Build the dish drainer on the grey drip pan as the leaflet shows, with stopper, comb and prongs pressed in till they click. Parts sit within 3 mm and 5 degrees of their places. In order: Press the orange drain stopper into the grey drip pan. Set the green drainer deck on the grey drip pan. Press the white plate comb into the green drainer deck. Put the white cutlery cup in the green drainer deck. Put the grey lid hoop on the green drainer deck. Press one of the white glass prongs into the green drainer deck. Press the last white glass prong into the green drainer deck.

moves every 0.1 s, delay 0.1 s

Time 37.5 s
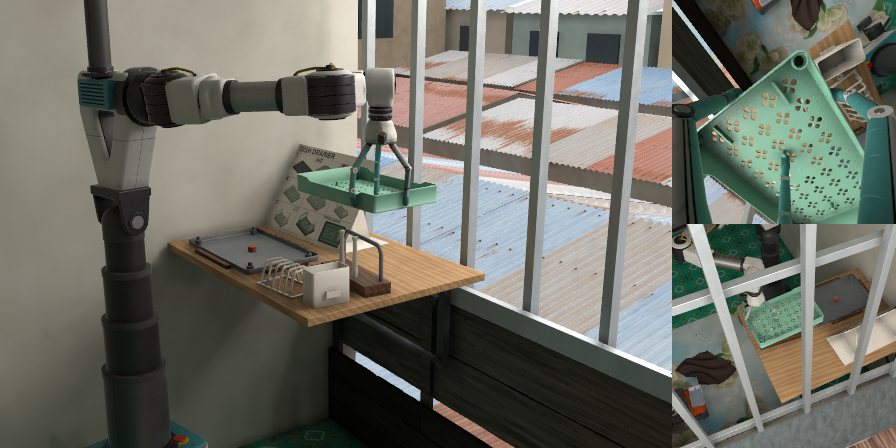C515 R524624774500600501413500549134t500428700i562538700m436539700e501552680

R439517524e511494534
R441519530e514494546
R443520535502501501500
R445520538
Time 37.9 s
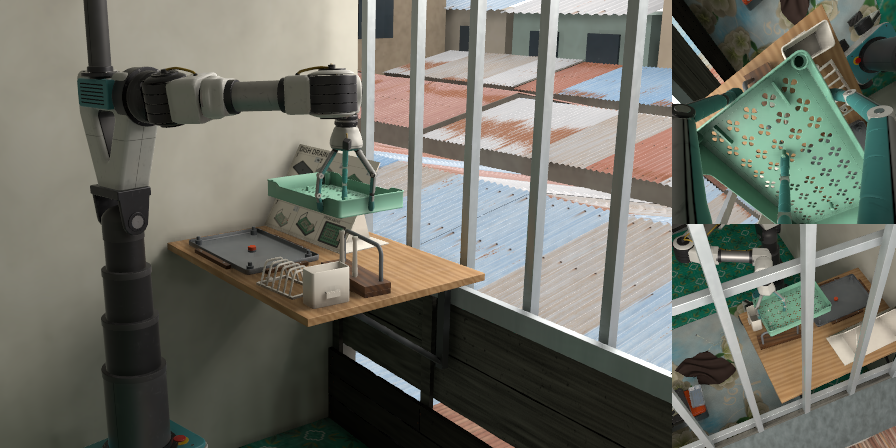C515 R503629783500600500413500549133t500428700i562538700m436539700e502552683

R447521540
R449522541
R450522543502500502500e509501582
R450523543
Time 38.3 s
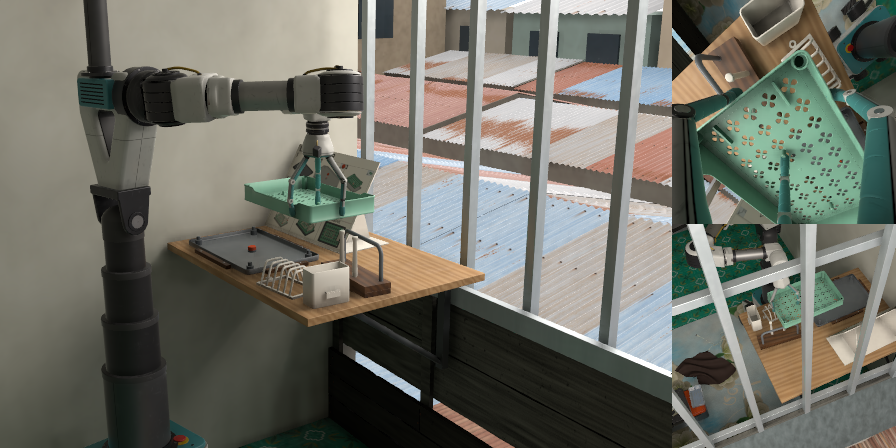C515 R485636797500600501414500550133t500428700i562538700m436539700e506553698

R451524542
R451525542
R452526542502501501500
R452528541t499521501m531479501e485513590
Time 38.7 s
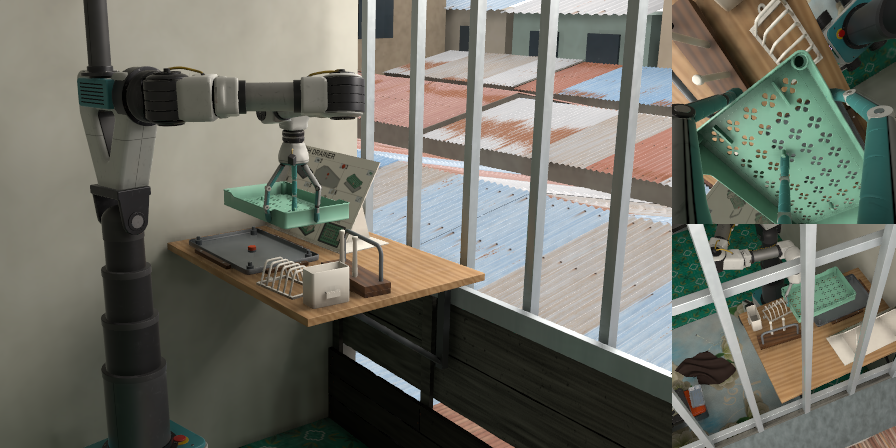C515 R468644812499600501414499550133t500428700i562538700m436539700e508556718

R453531540
R455534538
R459538535
R464540530
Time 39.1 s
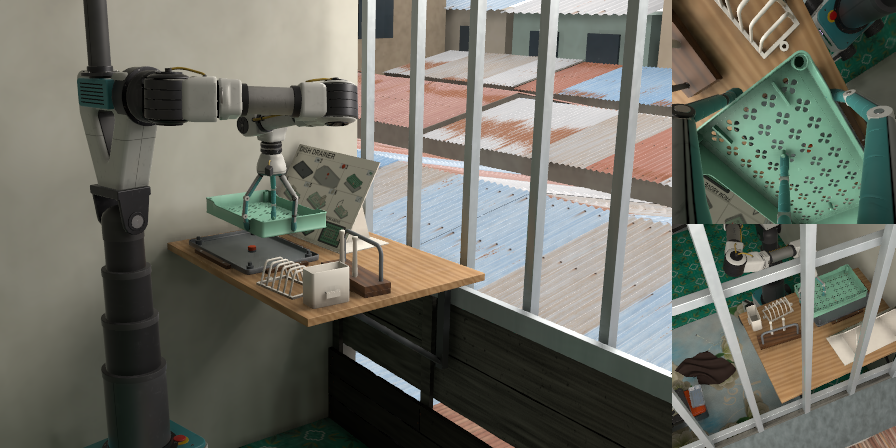C515 R452655826498600501414498551133t500428700i562538701m435538700e505562739

R475538521
R486532512
R495520504t499521501i473484500m532480501
hold
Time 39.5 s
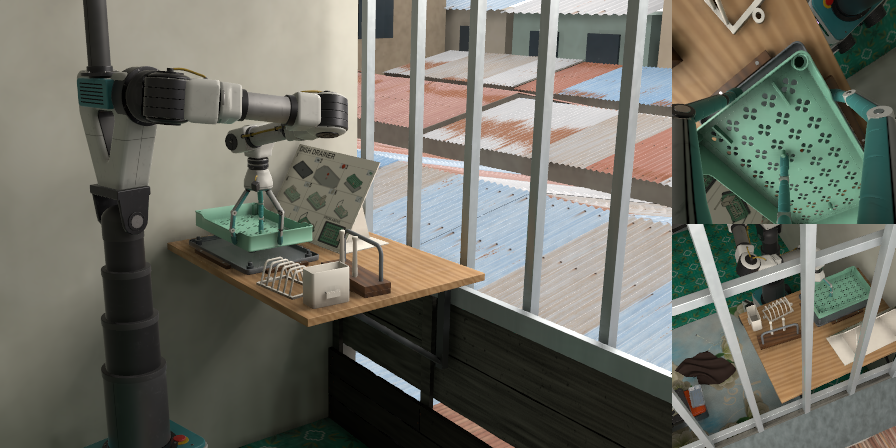C515 R444667834498600501414498551133t500428700i562538701m435538700e499571752

R501503498t499521501
Rt499521501
Rt499521502
Rt499521502
Rt499521501
Rt499522501
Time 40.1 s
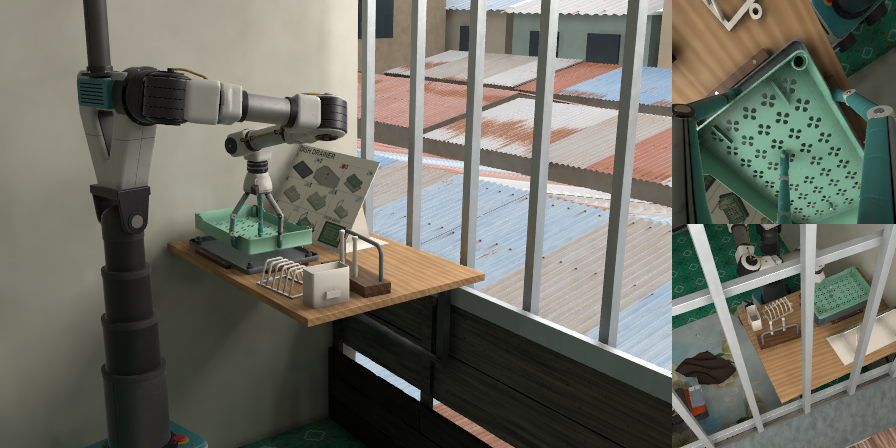C515 R444668834498600502414498551133t500428700i562537700m435538700e499573752

R501500498t498522501
Rt498522501
Rt498522501
Rt498522501
R501501498t498522501
Rt498522501
Rt498522501
R501503498t498522501
R501507498501500499500t498522501
R500511498501500498500t498522501i474485500
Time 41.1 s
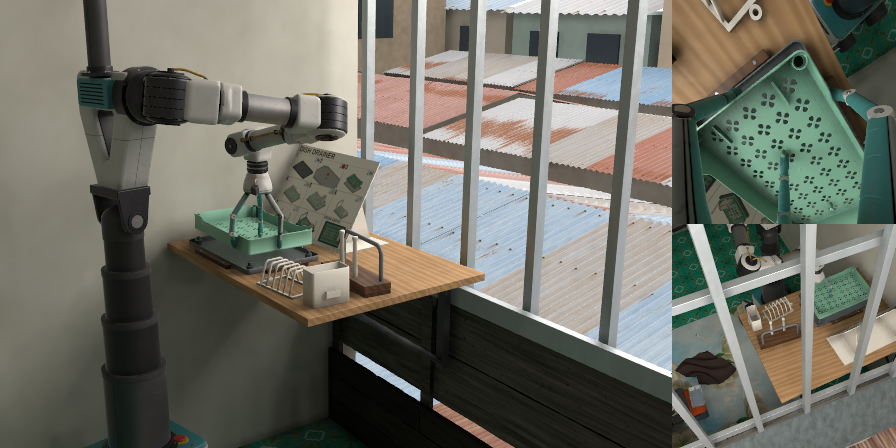C515 R444669834498600502414498551133t500428700i562537700m435538700e499573752

R500513498t498522501
R500513499t498522501m532479500
R501513499t498522501i474486501e484504530
R501513499t498522501
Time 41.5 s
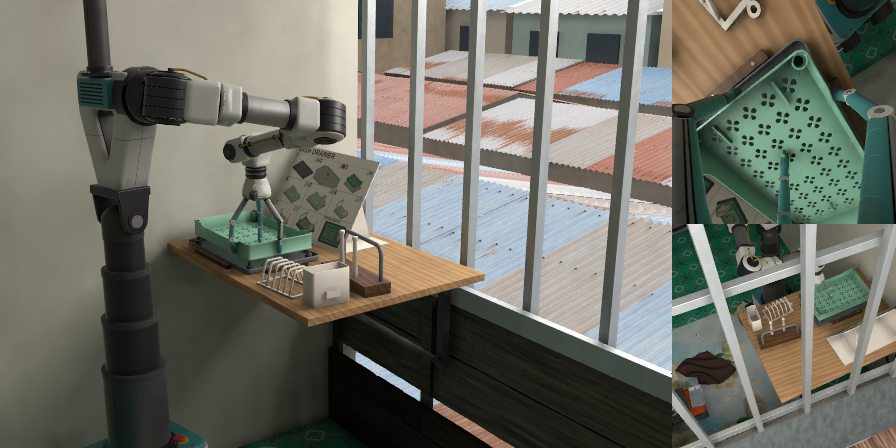C515 R443673834500600502414499551133t500428700i562537700m435538700e498575753

R501512499t498522501
R501510498t498522501m532479501
Rt498522501
Rt498522501
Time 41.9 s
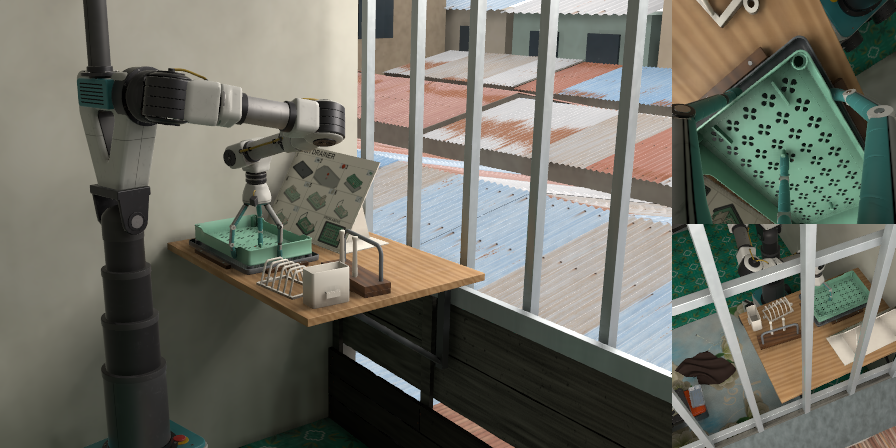C515 R444676834500600502414499551133t500428700i562537700m435538700e498576754

Rt498522501
Rt498522501
Rt498522501
R501502499500500500500t498516501i481489501m524484501
Rt499505501i494496501m508495501
Rt500499500i501500500m499500500
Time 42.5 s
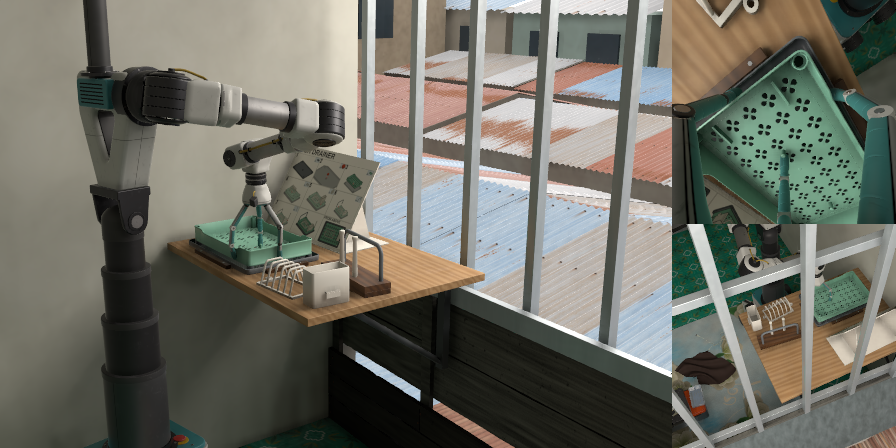C515 R443677834501600502414500551134t500427700i562537700m435538700e497576754

Rt500499500i501501500m499501500
Rt500499500i501501500m499501500
Rt500498500i501501500m499501500
Rt500493500i505503500m495503500
R501501498t500492500i507503500m494503500
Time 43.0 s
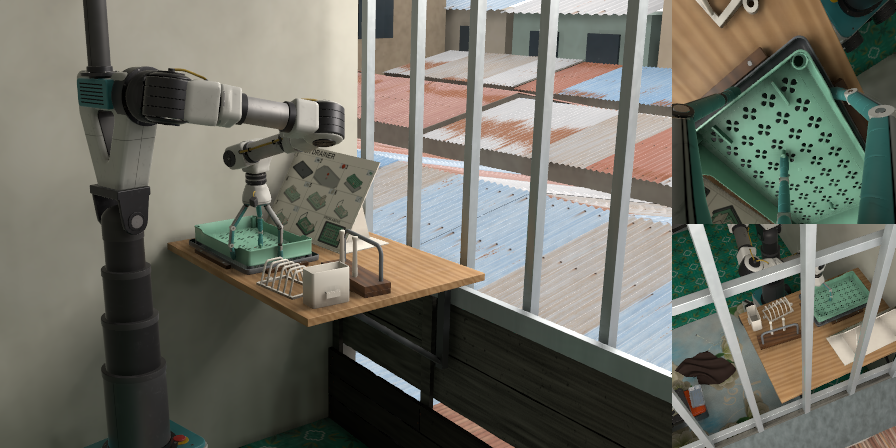C515 R443677834500600502414500551139t500425700i565539700m433539700e497576754

hold
Rt500498500m499500500
R501500499i501500499
R501492499
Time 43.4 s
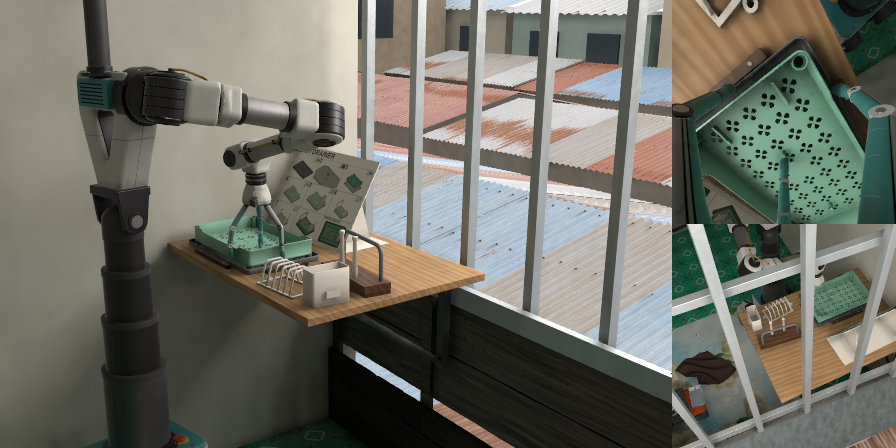C515 R443677834500600502414499551153t500417700i571541700m428542700e497576754

R501482499
R501472498
R502466497t500503500i498499500m501499500
R504468493500501500500t500508500i493496500m506496499
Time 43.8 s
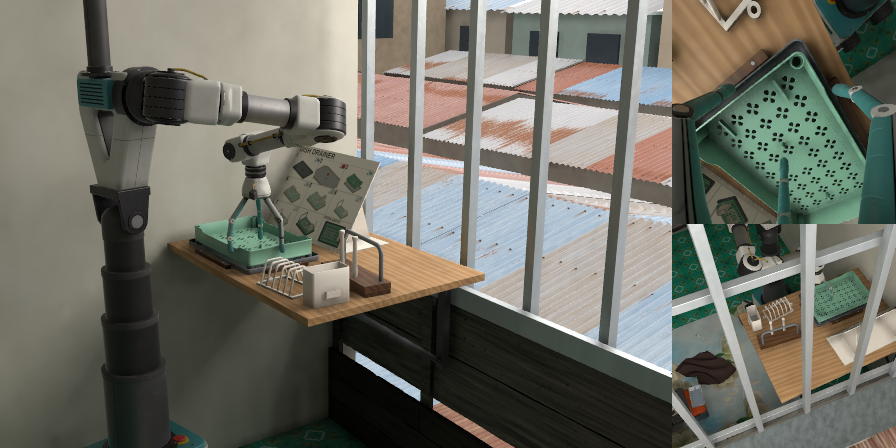C515 R443670834500600502414499551153t500417700i572541699m428542700e498574753

R507473486499503500500t500512500i489494500m509495499
R514480472499505500500t500512500i489494500m509495500
R521485459499507500500t500512500i489494500m510494500e506485490
R527489448500509500500t500512500i489494500m511493500
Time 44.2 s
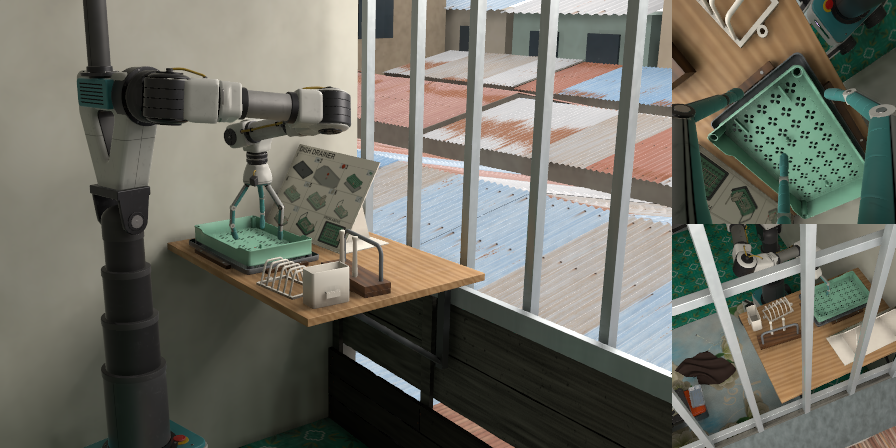C515 R446661828501600502416500554127t500431700i560535699m437536699e501568749

R529493443500510500500t500512500i489494500m510494500
R530498440499511500500t500512500i489493500m511494500
R530501439499511501500t500512500i489493500m511494500
R530505439499511501500t500512500i490494500m511494500
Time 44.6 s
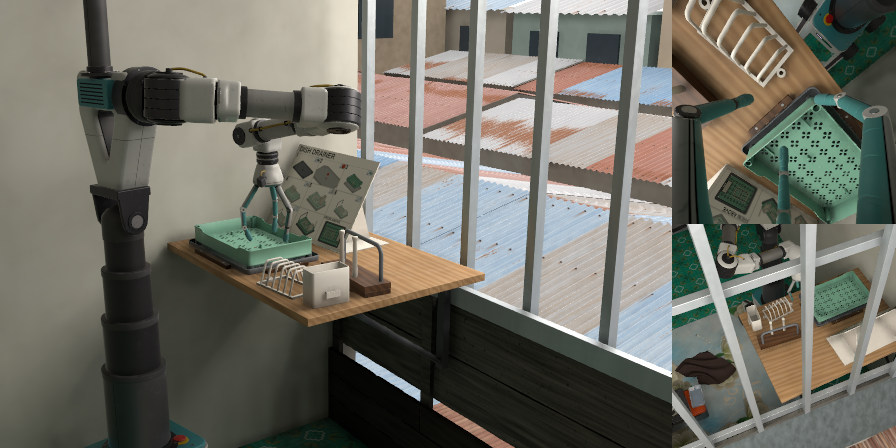C515 R454658812501600502422500562100t500444700i548528699m449529699e507565729

R529508440499511501500t500512500i490494500m511494500
R528510442499510500500t500512500i490494500m510494500e499497469
R525510447499509500500t500512500i490494500m510494500
R520510458499507500500t500512500i490494500m510494500
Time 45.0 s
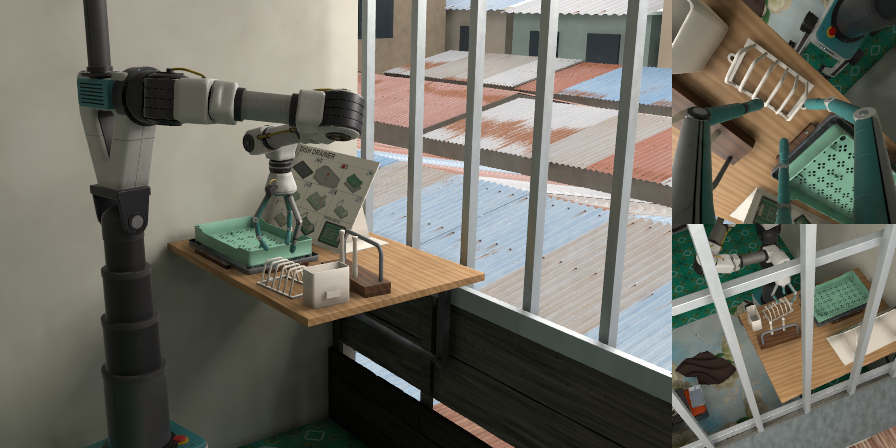C515 R464660789500600501431500573065t500462700i533519699m465521699e507566704

R514509470499505500500t500512500i490494500m510494500
R508507483499503500500t500512500i490494500m510494500
Rt500511500i490494500m510494500
Rt500505500i496498500m510495500
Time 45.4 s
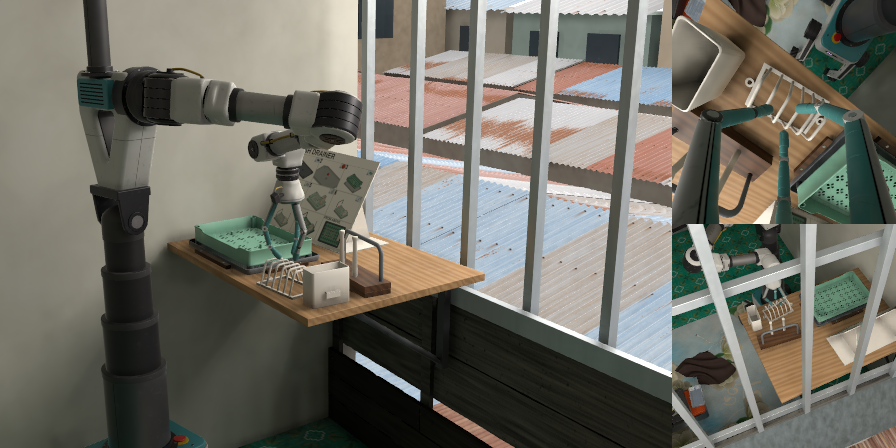C515 R469662780501600500436500577039t500476700i523513699m475514699e504565691

Rt500503500i496498500m504498500
Ri499500500
Rt500507498i492496498m505497498
Rt500501500i499499500m502499500
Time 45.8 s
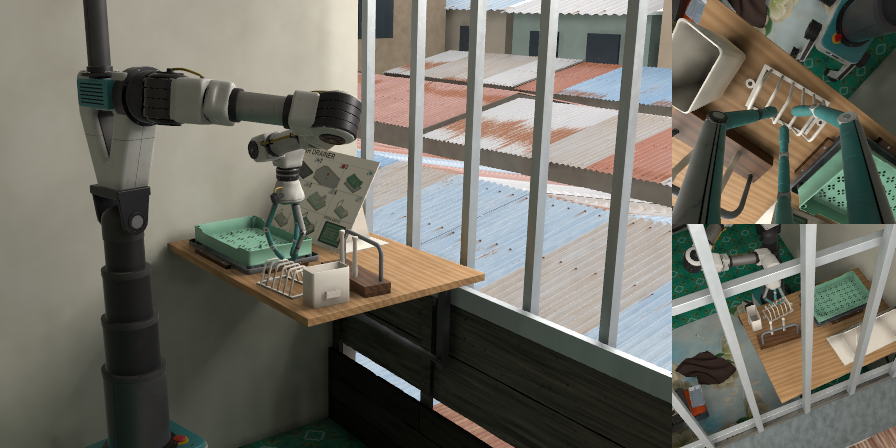C515 R469662779501600500436501577024t500483700i516510699m483510699e504565691

Rt500499500
R501502500
hold
hold
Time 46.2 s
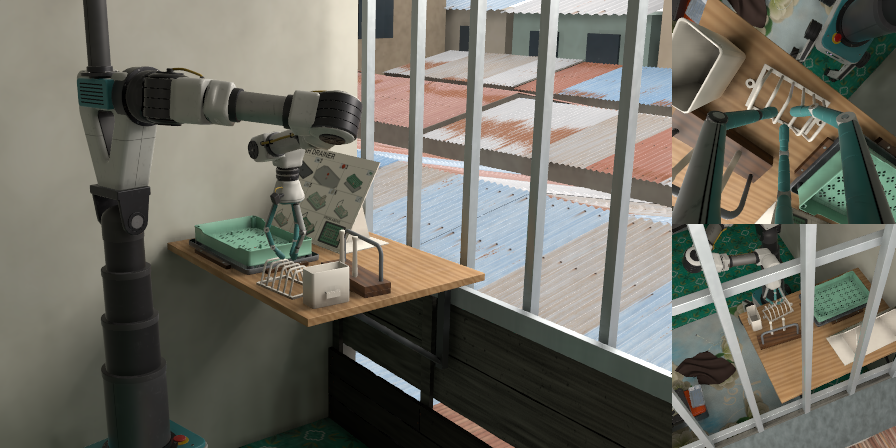C515 R469662779501600500436501577022t500483699i515508699m485509699e504565691

hold
R501508499
R502514499500500501500t500501500i499499500m501499500
R502519499t500504499i495497498m505497498
R502519500t500501500i499500500m501499500
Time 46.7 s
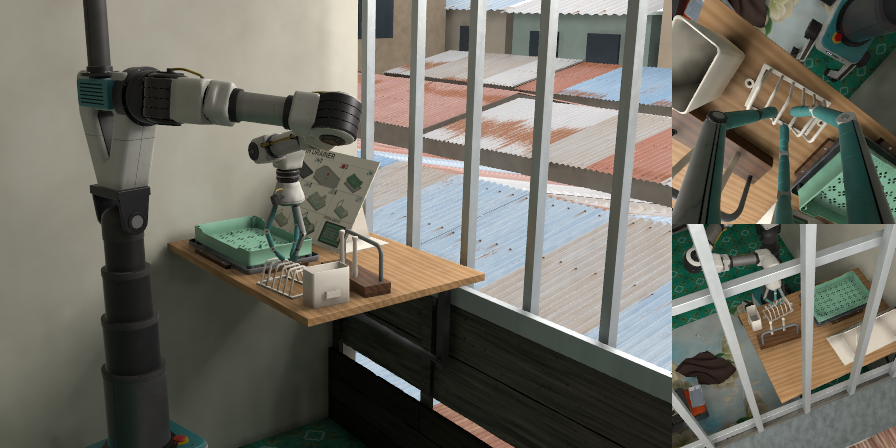C515 R469664779500600500436501577021t500483699i515508699m485509699e504566692

R501514499t500505499i494497498m506496498
R500508499t500499501i502501501m498501501
hold
Rt500501501i501501502m500500502
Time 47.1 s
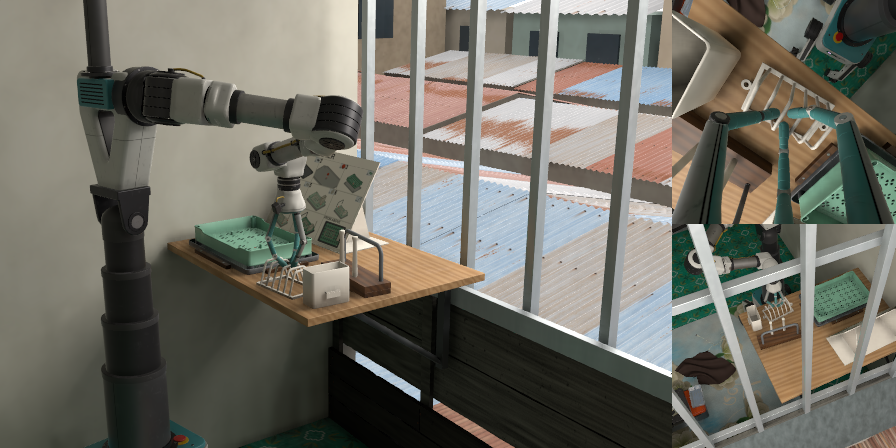C515 R469669780500600500436500577012t500487699i511506698m490506698e504568693

Rt500505500i497499501m503498501
Ri496498500m504498500
Rt500506500i495497500m505497500
Rt500501500i495497500m505497500
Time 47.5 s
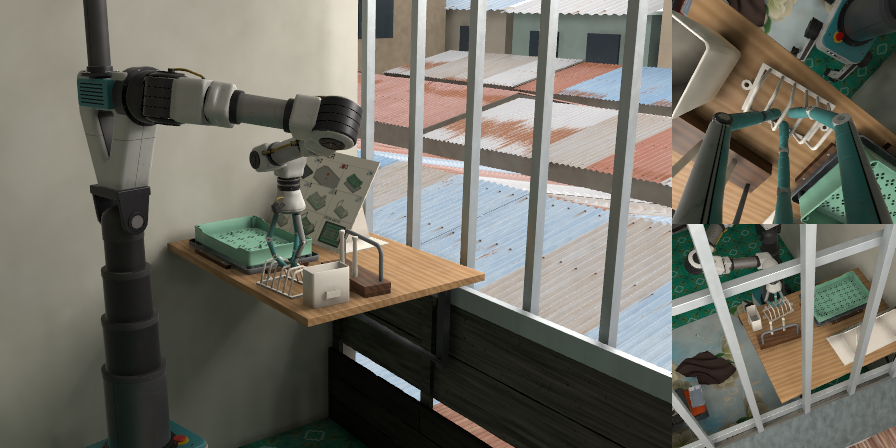C515 R469669780500600500436500577011t500489700i511506700m490506700e504568693

Ri500499500m505497500
Rt500499499i501500499m506496499
Rt500507498i494496497m506496497
Rt500513495i485491494m513492493
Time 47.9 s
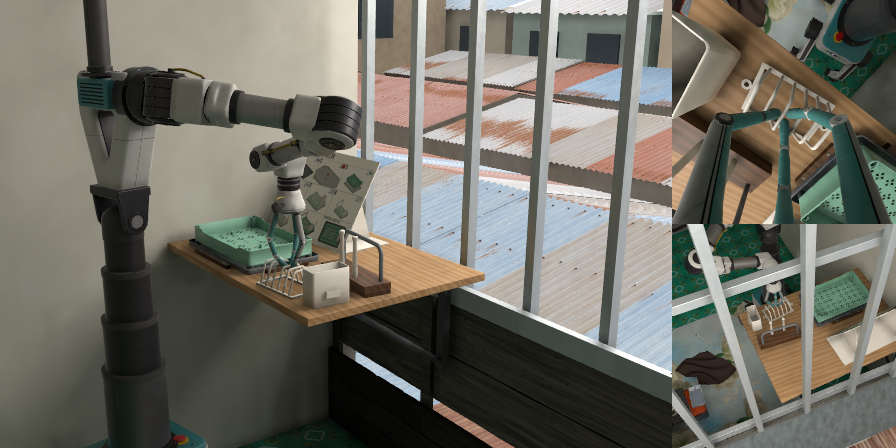C515 R469669780500600500436500577007t500488700i509505700m493505701e504568693

Rt500519493i479488491m519488490
Rt500519493i481487491m520487490
Rm519487490
hold
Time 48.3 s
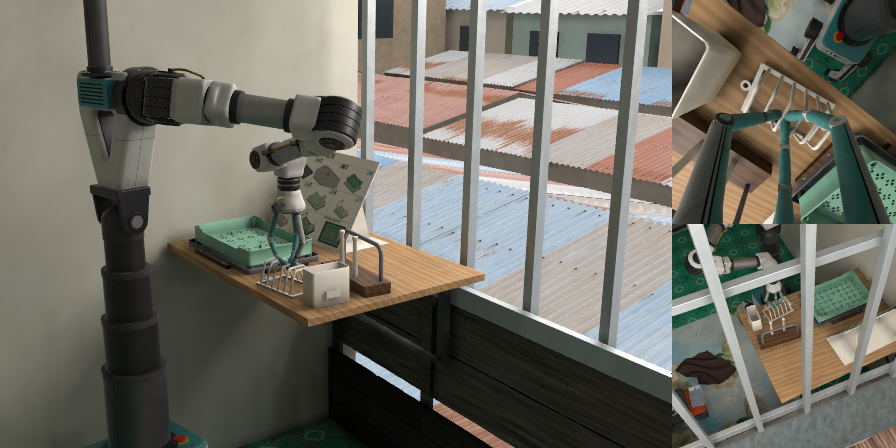C515 R469669780500600500436500577001t500491699i505504698m496504699e504568693

Rm518486490
hold
hold
R501492499
R501481500
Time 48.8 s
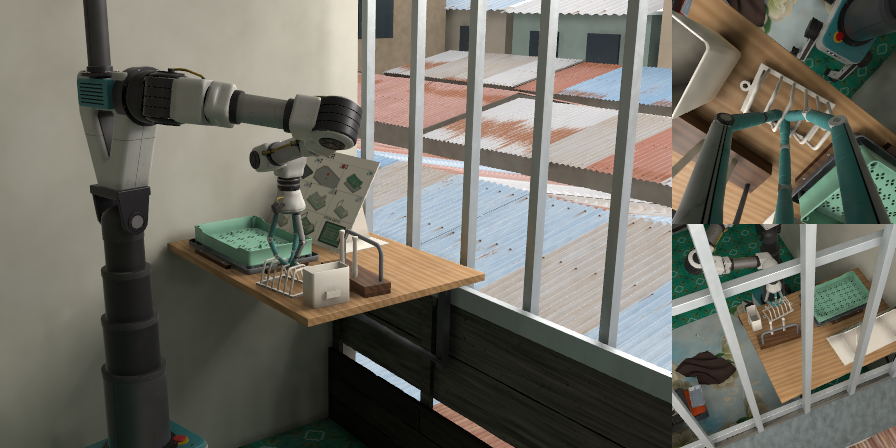C515 R469669780500600500436500577001t500491699i505504698m496504699e504568693

R499465504
R495456509e509478534
R491453519e510477550
R485457529500500501500e511476564
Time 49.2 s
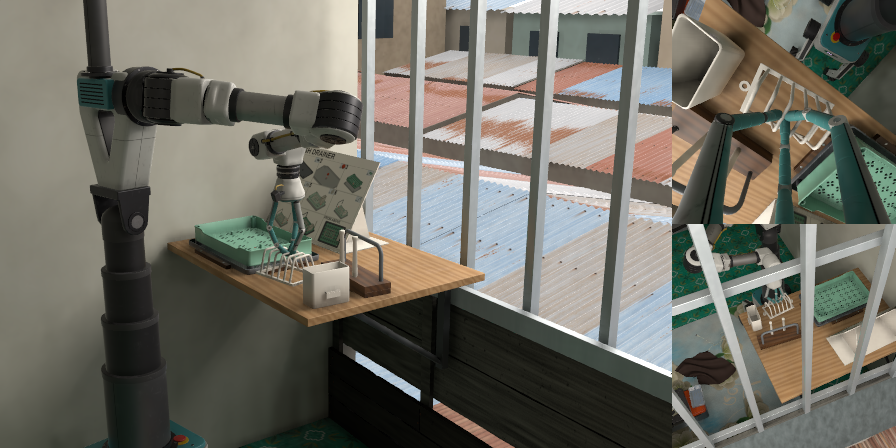C515 R468659781500600500436500577001t500491699i505504698m496504699e505564692

R480467542500501501500e510481582
R475476551501502501500e506484595
R472486558501502501500
R470493560
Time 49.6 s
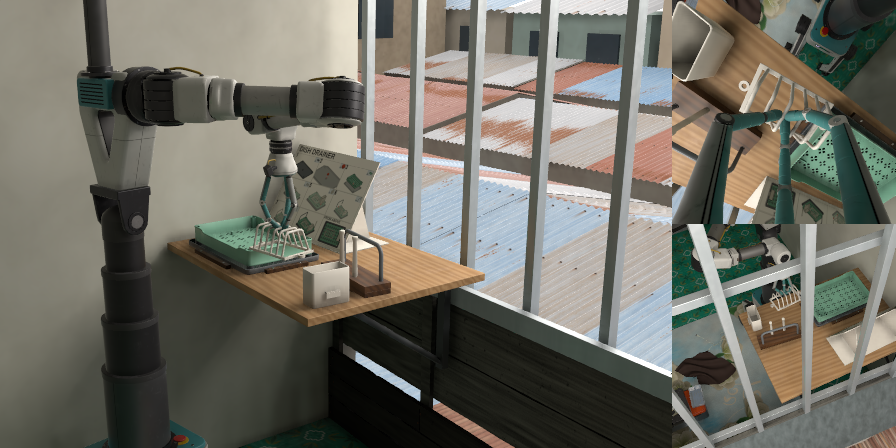C515 R462646794500600500437499578001t500491699i505504698m496504699e507558706

R470499561501502501500
R470502561
R471505561502502501500e475501598
R472506562502502501500
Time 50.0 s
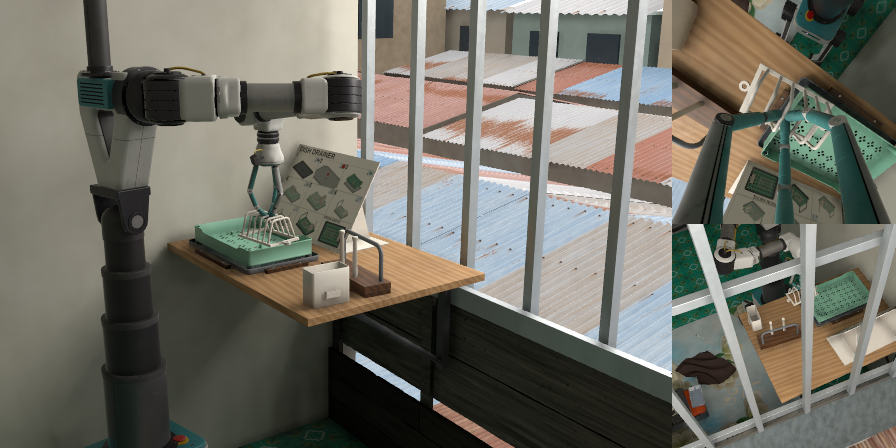C515 R452644815499600501439499579001t500491699i505504698m496504699e506558731

R474509562502502501500
R475512562
R477515562502502501500
R478517561e451510580
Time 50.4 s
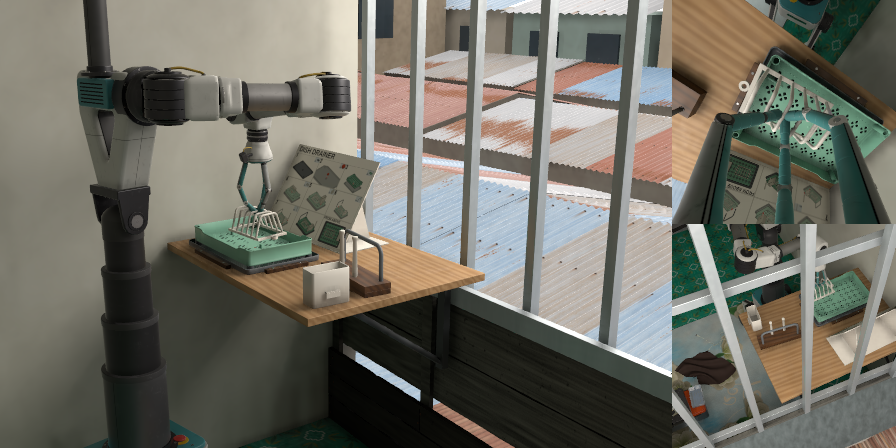C515 R443647837498600501440498580001t500491699i505504698m496504699e500561754

R480518559502502501500i482486491m517486491
R481518555
R485516544
R490513531502501500500i482488491m519488490
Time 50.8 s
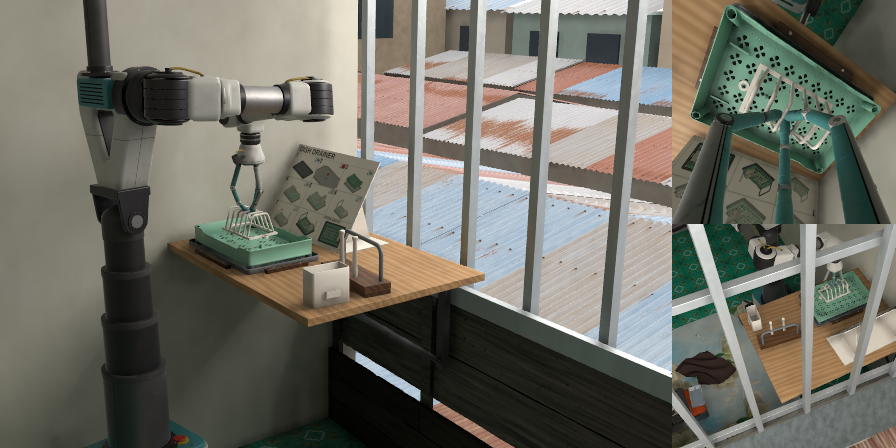C515 R435653858497600502442496581001t500491699i504504698m496504699e489565772

R496508516
hold
hold
hold
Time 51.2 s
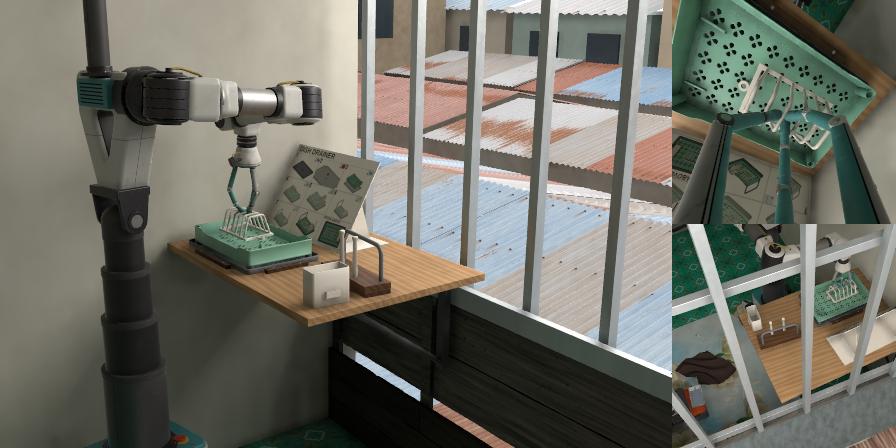C515 R433656867497600503443496582001t500491699i504504698m496504699e484567778

R502505498500501501500
R502508498499502502500
R502512498
R502513499499501502500
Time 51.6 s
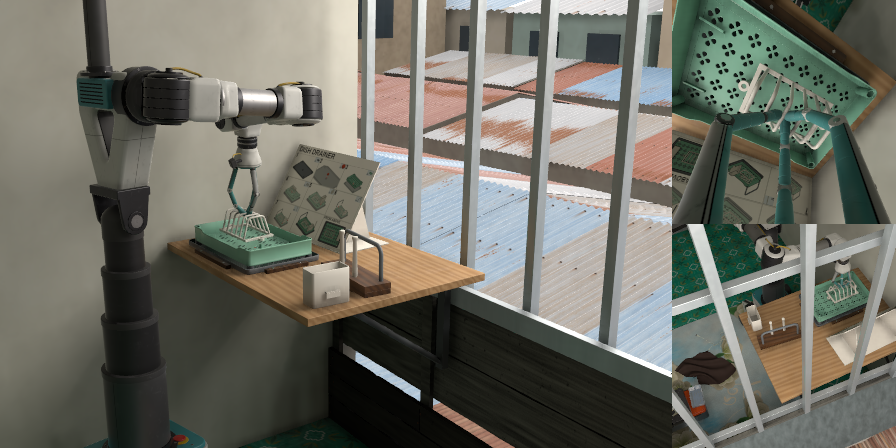C515 R433657867496600503444495582001t500491699i504504698m496504699e484568778

R501515498
R501514498
R501510498
hold
